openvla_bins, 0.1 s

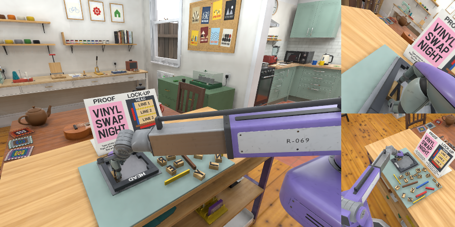R -228 248 738, -2 93 37, -58 -32 75, 17, tips 15 22 122, 15 76 123, 7 32 73, -8 29 67, -17 31 59. Base. Camera 550, 1 -92 -38

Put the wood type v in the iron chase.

128 128 128 128 128 128 54 128 127 128 128 129 128 128 128 128 128 128 128 128 128 128 128 128 128
